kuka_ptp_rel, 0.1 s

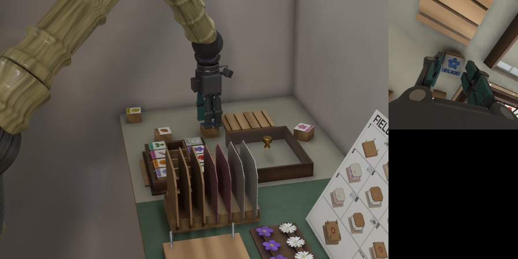R joints 126 -1 14 84 -15 -44 48, 846 -87 55, -1 0 -100, -47 -88 0, 51. Torso joints 634. Base. Camera -394 -1237 832, 64 63 -43, 69 -73 -4

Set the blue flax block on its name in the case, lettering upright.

PTP_REL {A1 -0.09, A2 -0.03, A3 -0.05, A4 0.08, A5 0.00, A6 0.21, A7 0.02}
